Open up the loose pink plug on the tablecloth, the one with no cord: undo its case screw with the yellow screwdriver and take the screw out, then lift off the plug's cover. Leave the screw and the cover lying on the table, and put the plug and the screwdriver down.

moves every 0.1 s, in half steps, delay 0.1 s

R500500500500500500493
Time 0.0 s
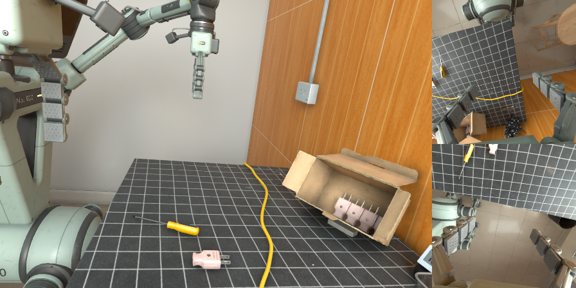C516 R456528316500600500510500400116e373481306 L491523441500600500490500600116e430475499

R506506509500502498500
R514516523499504496476
R529530547497510493500
R545544570498516489460
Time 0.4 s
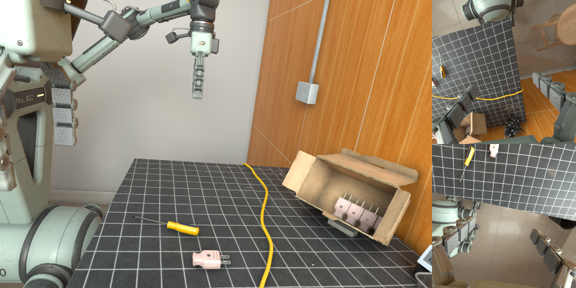C516 R458530318502600500508499400116e374481306 L491523441500600500490500600116e430475499

R554554586498518487460
R557560593499520485460e545468527
R558562597499520484465e557480522
R560562600502520482462e568492518
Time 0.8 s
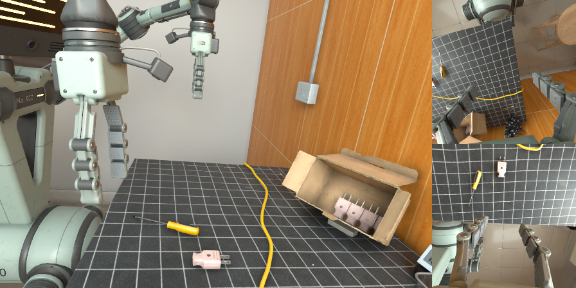C516 R470542338511599496493496400065e382476311 L491523441500600500490500600116e430475499

R560560596502520482500e574498517
R557556591501518484485e580504518
R546546575503514486500e569512512
R533532551504510489500e548516504
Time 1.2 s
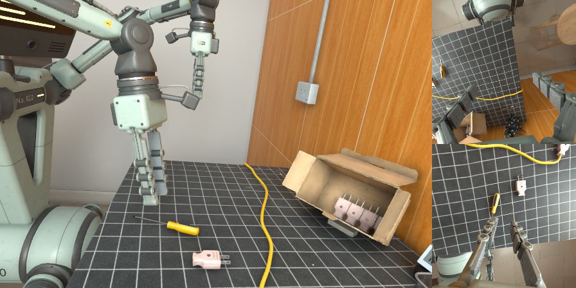C516 R483555359521598493479498402028e400474316 L491523441500600500490500600116e430475499

R516518530504506493500e527514497
R508506512e509510496
Re501506496
hold
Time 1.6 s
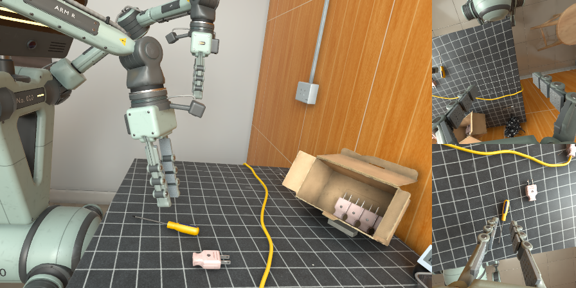C516 R486559364525597493475500403028e407476317 L491523441500600500490500600116e430475499

hold
hold
R502520498
R505542497500498500500
R507554495
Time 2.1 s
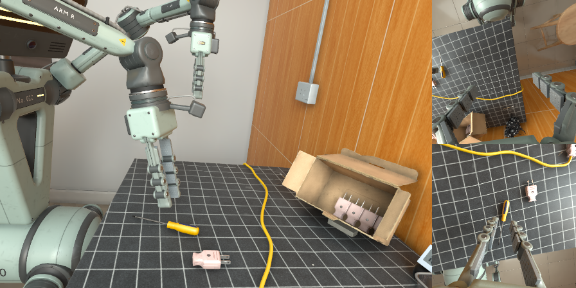C516 R486559364525597494475500403028e407477317 L491523441500600500490500600116e430475499

R507552497
R504538499
R502522500
R500510500
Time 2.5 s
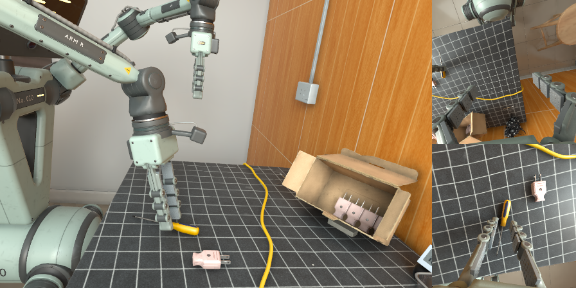C516 R487570363525597494476500403028e412479317 L491523441500600500490500600116e430475499

hold
hold
R500498500500498500472
hold
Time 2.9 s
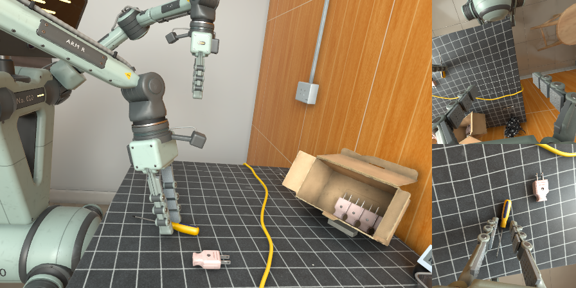C516 R488572363525597494476500403028e412479317 L491523441500600500490500600116e430475499

hold
hold
hold
hold
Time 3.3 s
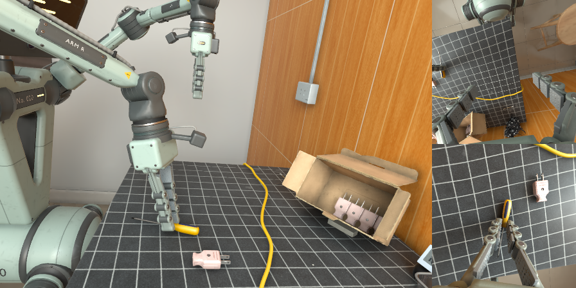C516 R487572363525597494477500403012e412479317 L491523441500600500490500600116e430475499

hold
hold
R500486500 L500504498493494503496
R500470502 L503508495487486505485
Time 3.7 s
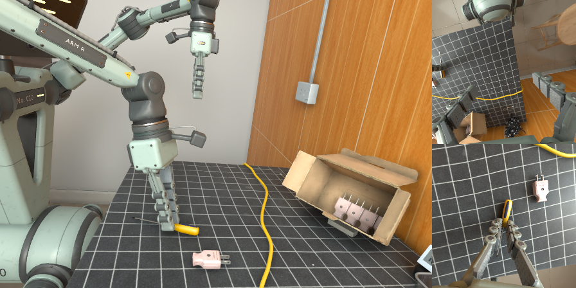C516 R488572363525597494477500403011e412479317 L491523441500600500490500600116e430475499

R500452508502494500500 L506512491479476512500
R501442516504484499500 L507514485472466519474
R501446535509466498500 L509520485467460524500
R502458553513450496500 L509520485466460526462
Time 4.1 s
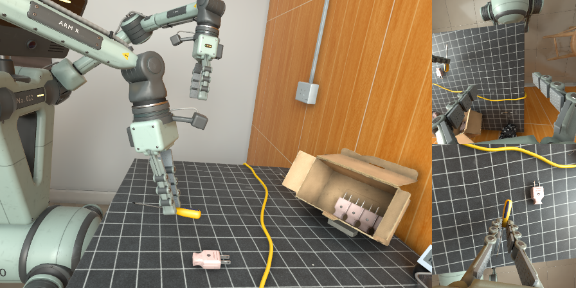C516 R487562365526597497482502402011e409479315 L492525438493598484472513595116e433480503

R501470566518438491500 L509520484467460530500
R502476572519432485500 L508520481469462533460e517538528
R501478576520430482500 L507520483471464535500e515538526
R501476578519432477500 L509518485472464539460e518544524
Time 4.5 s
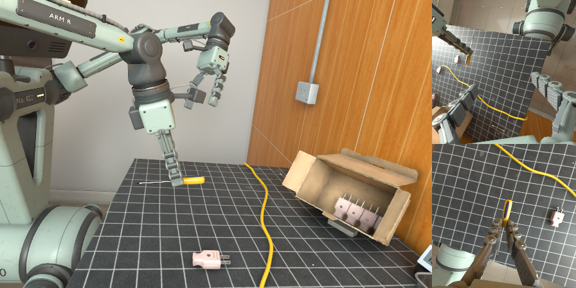C516 R488555379528594520527513404011e408486309 L494530435481588457441525577108e436488510

R501476576518434471500 L509520485471468541460e520550522
R501476576519436467500 L509518484473470542462
R502478572519440465500 L509518485475472542500
R501478566518446463500 L509516487478476540488
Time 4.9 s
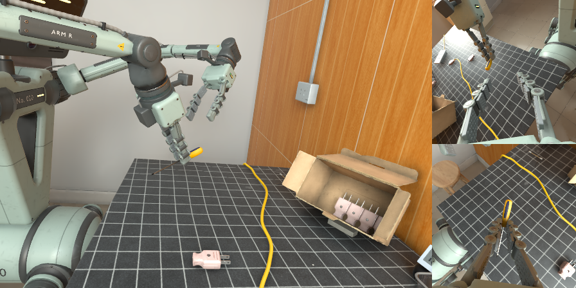C516 R488549396529584547572514432011e412495305 L496534431470569433417516554052e440499514

R500484549514460470500 L506512491483484533500
R500490533510476480500 L504508493489490522500
R501496516504488489500
hold
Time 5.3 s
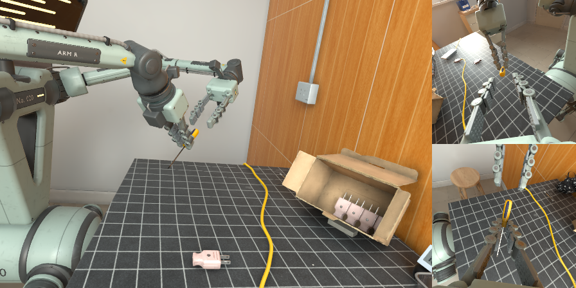C516 R488546407529571564591501458011e414501304 L497537429465551421409501541040e443508517

L498498500500500500500
hold
L500502498
L496506489
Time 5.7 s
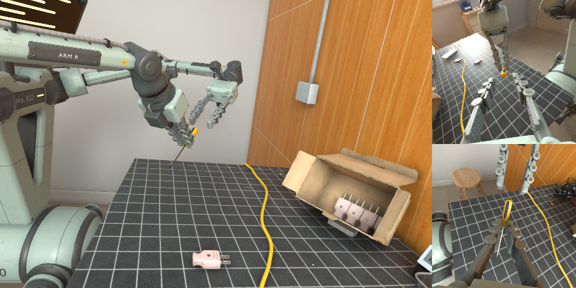C516 R488545407529571565592499460011e415501304 L497536429465550421408500540040e443508517

L492512480
L486520469
L481526462e503500495
L481524462e504498493
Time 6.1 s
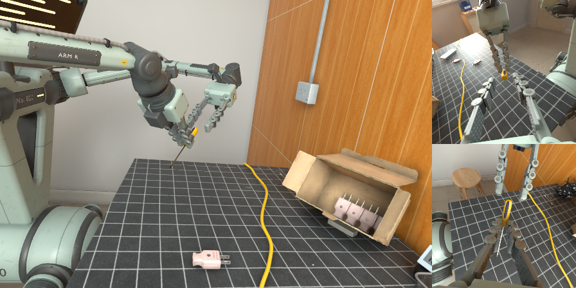C516 R488545407529571564591500460011e414501304 L495539425465550421408500540040e443509517

L486520469
L490514478
R500500500 L495508487
L497504493
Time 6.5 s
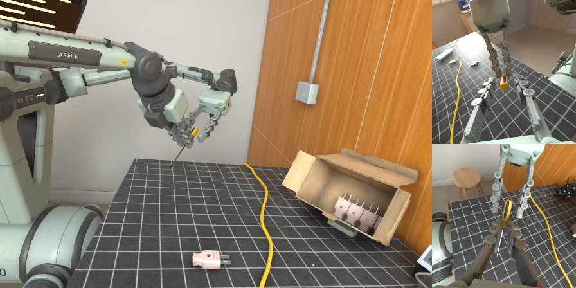C516 R488546407529571564591500460011e415501304 L492544418465550421408500540040e444509515

hold
hold
L500500502500500500460
hold
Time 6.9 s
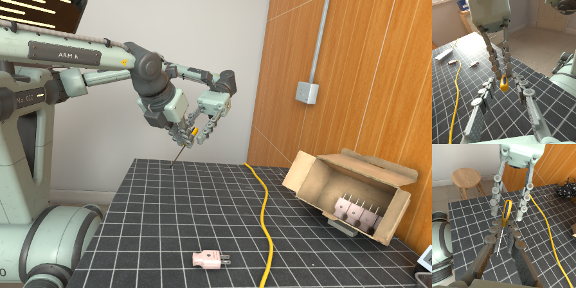C516 R488545407529571564591500460011e415501304 L492544417465550421408500540040e444509515

hold
hold
hold
hold
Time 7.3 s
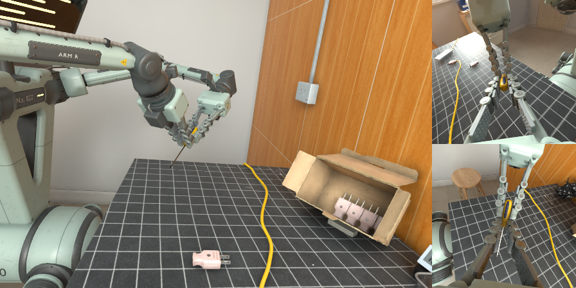C516 R488545407529571564591500460011e415501304 L492544417465550421408500540017e444509515

hold
hold
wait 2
R498500500500500500529
hold
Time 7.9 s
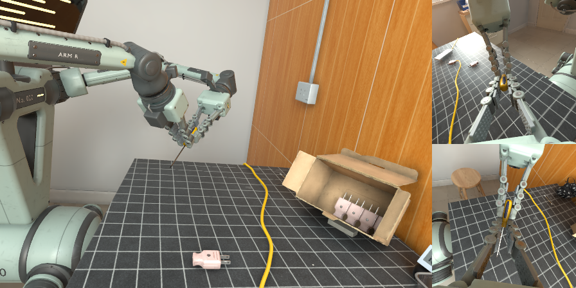C516 R488545407529571564591499459011e414501304 L492544417465550421408500540014e444509515

hold
R500500500
hold
hold
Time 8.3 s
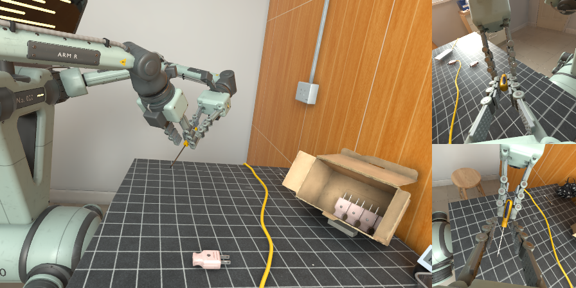C516 R488545407529571564591499459039e414501304 L492544417465550421408500540014e444509515

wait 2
R499496496
R496490491
R492480480 L500498500502500500500
R491474465500504502500 L500498500504498501500
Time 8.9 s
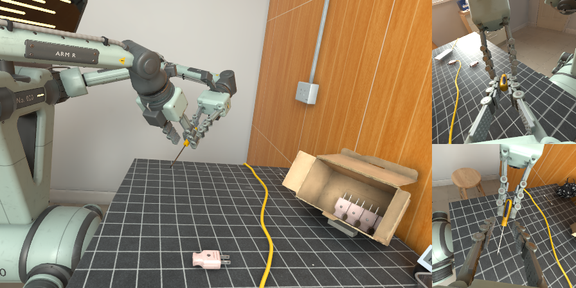C516 R487544406529571564591499460040e414501303 L492544417465550421408500540014e444509515

R494482448497514504500 L498494500515492505500
R501500435495524507500 L494490501532484513500
R509518424493532507503 L492484500546474515500
R515530415491540506500 L489482502558464518500e469402453
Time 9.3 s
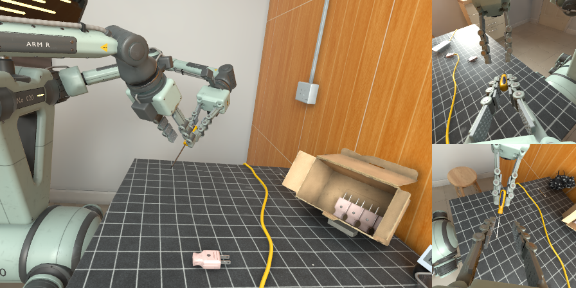C516 R486541396533573560587501451040e407505299 L491543417467558425406490534014e443503513

R518534412493544505505 L489478504562458517500e462396437
R520536412493544503500 L489476502563454513500e458402426
R520536412493546503506 L489478504562450508500
R520536412496546499500 L489478504558446504500e458434426
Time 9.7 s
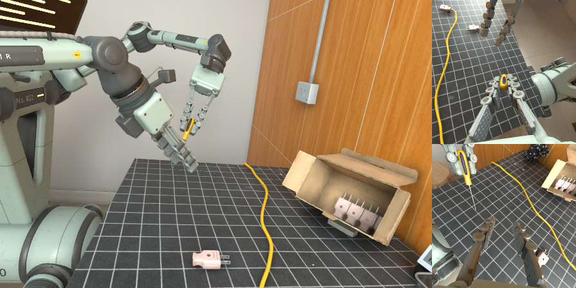C516 R490548377547577544567501426043e399513294 L489538418478583449404472495014e435482501

R520536410499546496500 L489478504555444499500e464454434
R518536412501546494500 L491478504552442494500e467462432
R517534414502544492503 L491484504544448493500e470470435
R517534416502542490500 L491496502535460491500e483484454
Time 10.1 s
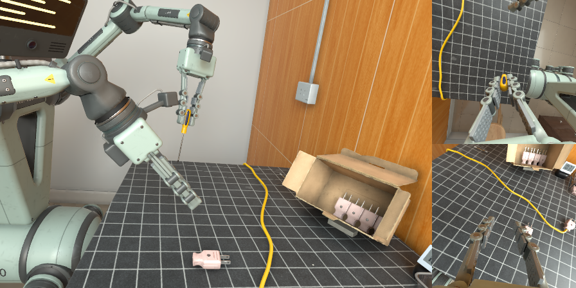C516 R494556357560576524538500408046e393527290 L487534419493598482417484446014e427470485

R516528432502534492500 L496506501522474492500e495496475
R511520453502524492500 L498512500509486496500
R506512473501514496500 L500510502
R502506488500506498500
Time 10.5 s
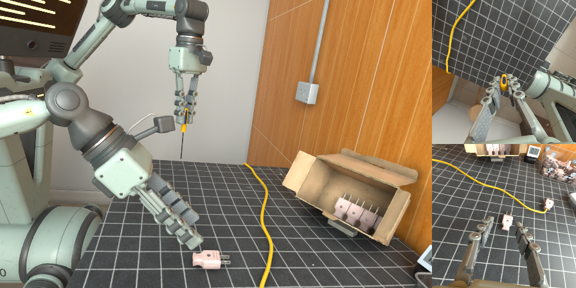C516 R498562343570571510514500401049e388541289 L486534419500600500431500428014e424468478

R501500496 L500502500
hold
hold
R506506501
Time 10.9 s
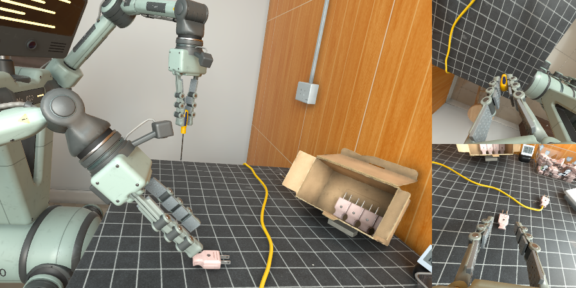C516 R498563341570570508511500401049e387542289 L486535419500600500431500428014e424468479

R514516503
R520526502
R524532503
R522528502
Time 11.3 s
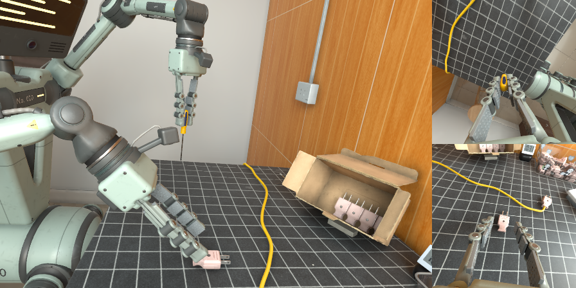C516 R501566341570571508511500401049e389539289 L486535419500600500431500428014e424468479

R518522500498500500500
R512516500
R506508501
R502504500
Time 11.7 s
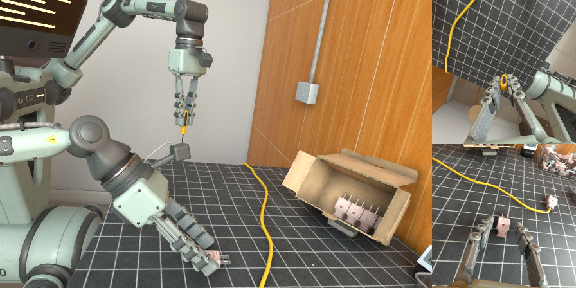C516 R505571342570571507511499401049e391532289 L486535419500600500431500428014e424468479

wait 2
R500500500500500500460
R500500500500500500460
R500500500500500500460
hold
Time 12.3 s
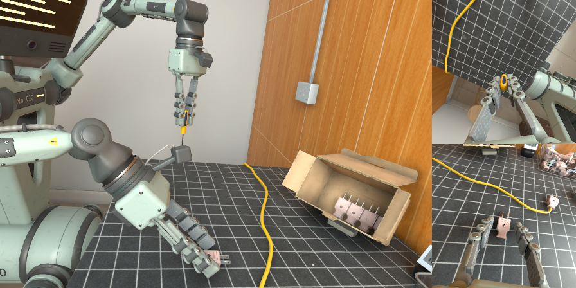C516 R505572342571571507511499401049e392532289 L486535419500600500431500428014e424468479

hold
R500500500500500500460
R500500500500500500470
hold
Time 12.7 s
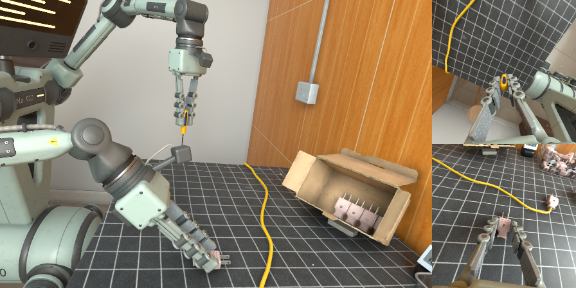C516 R505572342571571507511499401028e392532289 L486535419500600500431500428014e424468479

hold
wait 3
R499496506
R497492514500498502500
R492490531499492504500
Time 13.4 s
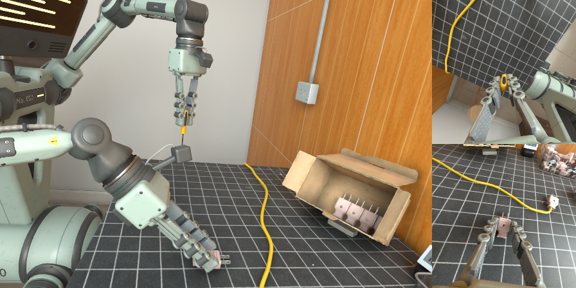C516 R505572342571571507511499401028e392532289 L486535419500600500431500428014e424468479

R486492550499486504500
R482496568499478504500e517470505
R480500580499474504500
R477500585501472504500
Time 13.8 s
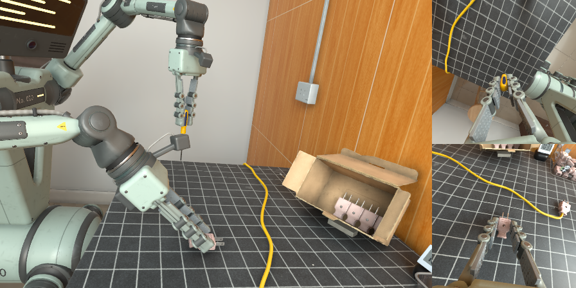C516 R502570353567573514521499402028e395525290 L486535419500600500431500428014e424468478

R476498587502472502500
R477500585502472502500 L500500498
R477500585502472500500 L503500495
R479500585502472500500 L507504487
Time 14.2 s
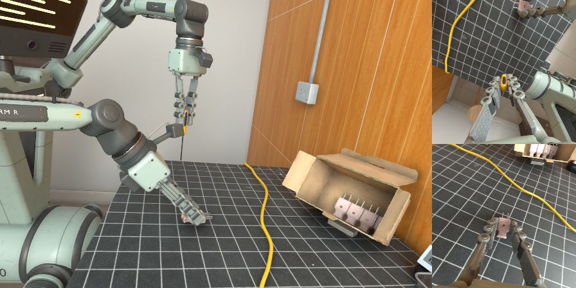C516 R497570371561574527541500409028e401515294 L486535419500600500431500428014e424468478

R477500585502472498500e536466524 L510506480
R477500585502472498500e536472522 L516508473e521522478
R477500583503472496500 L517510467e529530477
R480500578503474496500 L514514470e523526478
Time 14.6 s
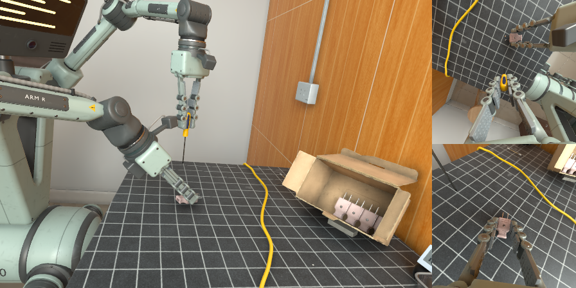C516 R492570390555574540559500419028e409506299 L488536415500600500431500428014e427471475

R482502570505478497500 L509516477500500500500
R486504550505484497500 L503516486
R492508531503490496500 L502520492
R497506514 L499516496
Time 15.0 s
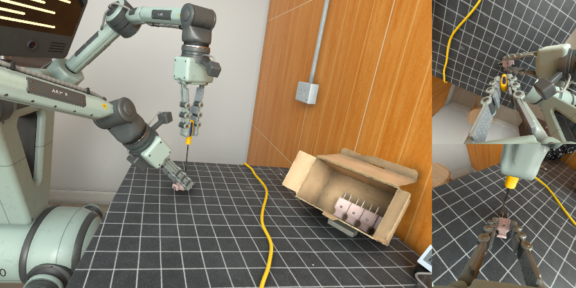C516 R488571405549571550571500430028e416501305 L490539410500600500431500428014e431476471

R499506504 L498510498
hold
L500502500
hold
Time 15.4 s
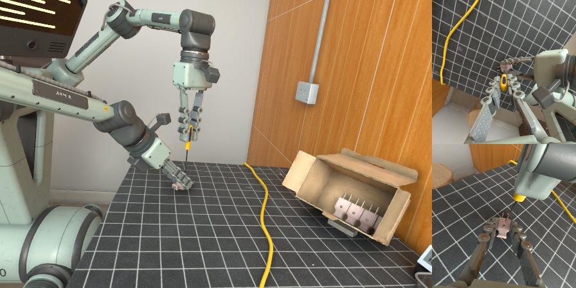C516 R487572407549571551572500431028e418501305 L490542409500600500431500428014e431476471

hold
L500500500500522500500
L500500500500546500500
L498502500500570500500
L498502500500590500500
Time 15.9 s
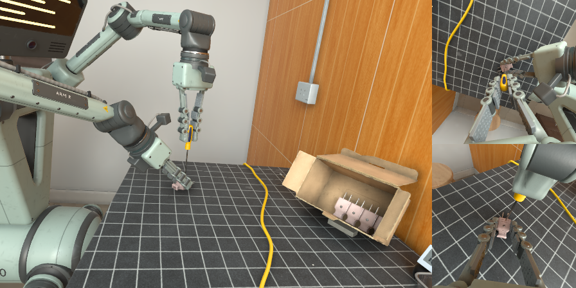C516 R487572407549571551572500431028e418501305 L490542409500600500420500440014e432477472

L498502500500598500500e514514513
L498502500500600500500
L498502498500600500500
L500502500500600500500
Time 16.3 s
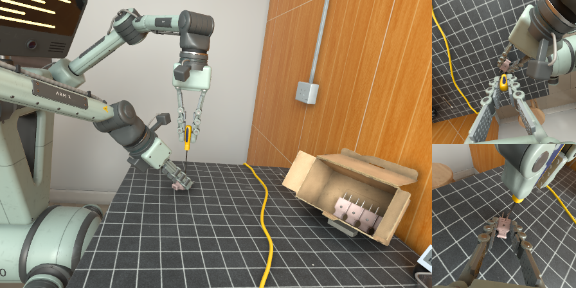C516 R487572407549571551572500431028e418501305 L489542409500600500400500499014e436481475

L498502500500600500500e513516509
L498502498500600500500
L498502498500600500500
L498502500500600500500
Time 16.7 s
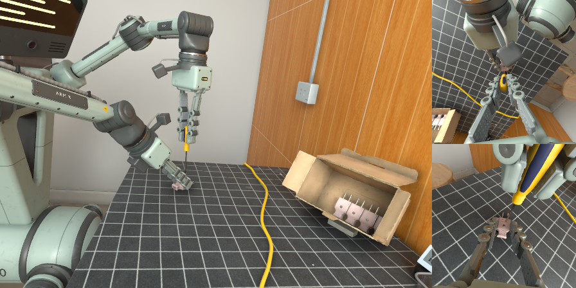C516 R487572407549571551572500431028e418501305 L489543408500600500434500575014e439485477

L498502500500600500500e511514506
L498502500500600500500
L498502500500600500500
L498502500500598500500
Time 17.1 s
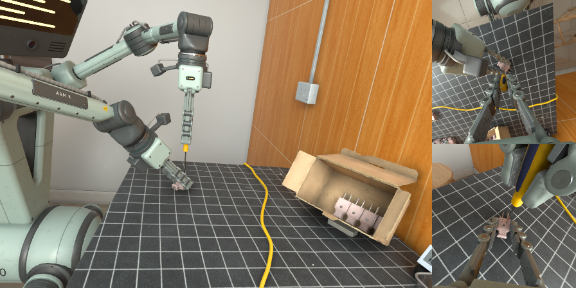C516 R487572407549571551572500431028e418501305 L488543408500600500503500600014e442489479

L498502500500580500500
L500502498500556500500
L500500500502530500500e498500498
hold
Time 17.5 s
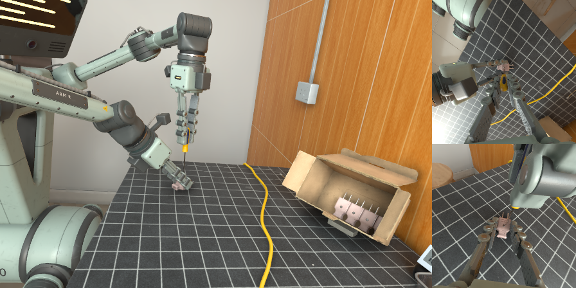C516 R487572407549571551572500431028e418501305 L488543408500600500559501581014e444493480

hold
L502502498500500500500
hold
L500502500
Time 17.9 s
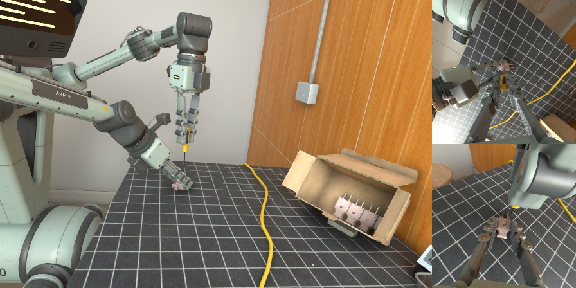C516 R487572407549571551572500431028e418501305 L488543408500600500563500578014e444492480

L497502504
L497506504
L498506502
L500506502
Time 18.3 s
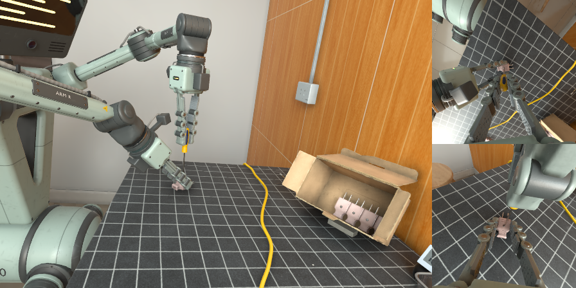C516 R487572407549571551572500431028e418501305 L488544408500600500563500578014e444492480

L500508500
L500510500
L500508500
L500510500
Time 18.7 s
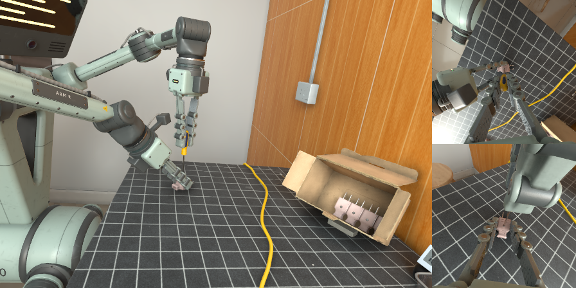C516 R487572407549571551572500431028e418501305 L488545409500600500563500578014e444493481

L500510500500500500500
hold
hold
L500510498500474500500
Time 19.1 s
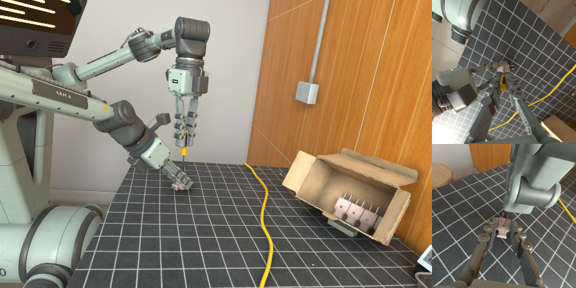C516 R487572407549571551572499431028e418501305 L488545409500600500563500578014e444493481

L500510498500442500500
L501512496500412500500e491484496
L501512496500392500500e487480493
L503512496500384500500e487480491
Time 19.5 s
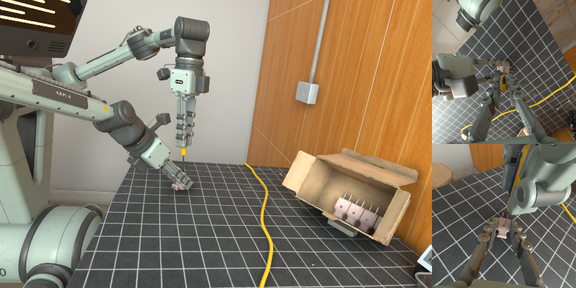C516 R487572407549571551572499431028e418501305 L487545408500600500528500596014e443491481

L503512496500382500500e485480491
L503512496500380500500e486480489
L503512496500380500500e486480489
L502512498500380500500e484478489
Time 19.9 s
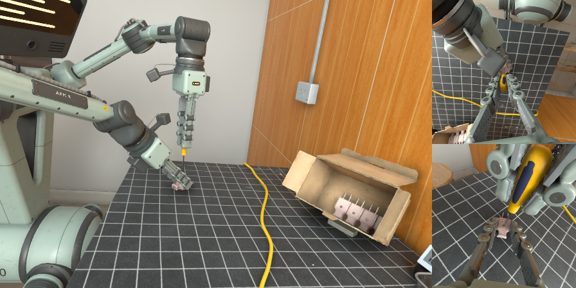C516 R487572407549571551572499431028e418501305 L488545408500600500444500583014e440486478

L502510498500380500500e482478486
L504510499500380500500e483480482
L504512499500380500500e484480480
L504512501500380500500e482480480
